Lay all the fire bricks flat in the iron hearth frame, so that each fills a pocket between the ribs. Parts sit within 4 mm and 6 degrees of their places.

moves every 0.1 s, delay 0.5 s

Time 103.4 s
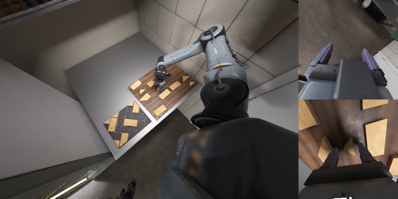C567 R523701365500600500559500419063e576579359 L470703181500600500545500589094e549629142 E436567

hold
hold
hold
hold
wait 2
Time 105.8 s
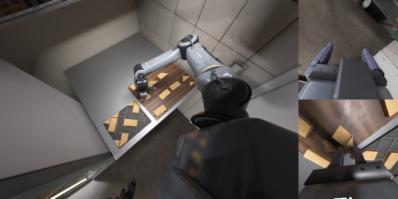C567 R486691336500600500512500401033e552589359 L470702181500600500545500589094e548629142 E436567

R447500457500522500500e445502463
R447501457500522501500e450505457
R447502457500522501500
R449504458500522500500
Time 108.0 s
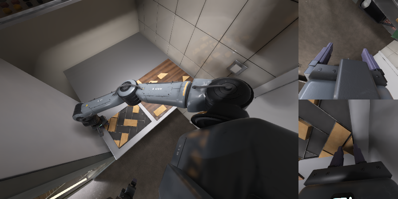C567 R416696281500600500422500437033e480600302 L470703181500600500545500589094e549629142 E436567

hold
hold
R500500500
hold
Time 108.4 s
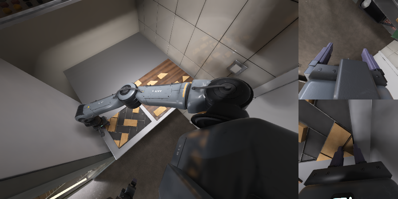C567 R416701281500600500422500438033e480601299 L470703181500600500545500589094e549629142 E436567

R500500500500500500536
hold
hold
hold
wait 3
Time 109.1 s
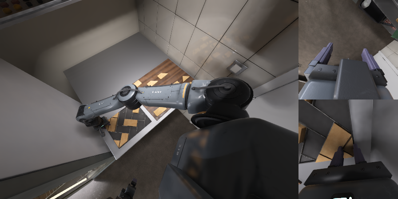C567 R416702281500600500422500438033e480602298 L470703181500600500545500589094e549629142 E436567

hold
hold
R500499500
R500496501
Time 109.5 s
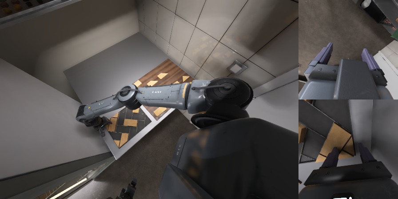C567 R416702281500600500422500438069e480602298 L470703181500600500545500589094e549629142 E436567

R502490502500499500500
R505485505500497500500
R513485511500491500500
R523489518500485500500
R534494527499479499500
R543498534500473499500
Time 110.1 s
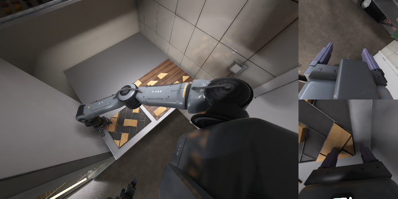C567 R416701281500600500422500438069e480602298 L470703181500600500545500589094e549629142 E436567

R547500537500470500500
R550500538500469500500e540491551
R551500539500468499500e541488546
R550500539499468499500e543487541
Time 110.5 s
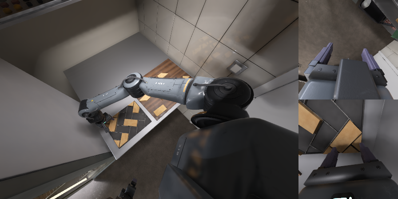C567 R422696286499600500431500428069e485601312 L470703181500600500545500589094e549629142 E436567

R550501539499468499500e545486536
R550500539500468500500
R549500539500468500500
R549501539500468500500
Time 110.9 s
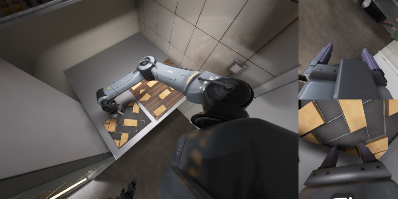C567 R442695301499600500468500405069e501599335 L470703181500600500545500589094e549629142 E436567

R548501538500468500500
R545501535500470500500
R537501529500476499500
R527501522500482499500e525488506
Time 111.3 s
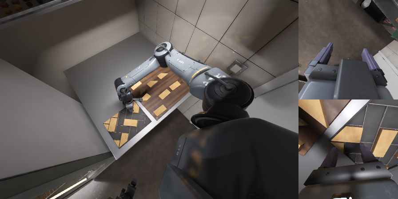C567 R467695321500600500522500403069e522593351 L470703181500600500545500589094e549629142 E436567

R515500513500489500500
R507500506500495500500
R503501502
hold
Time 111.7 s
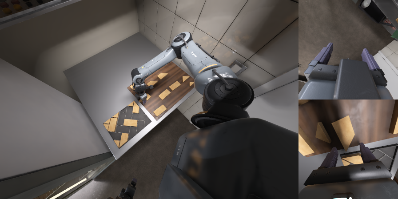C567 R486695335500600500560500420069e543586359 L470703181500600500545500589094e549629142 E436567

R500500500
hold
hold
R500506501
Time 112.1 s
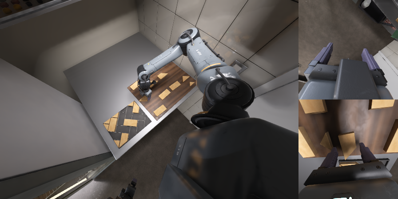C567 R494695341500600500574500432069e551583361 L470703181500600500545500589094e549629142 E436567

R501513501
R502516500
R500515500
R500509500
R500503500
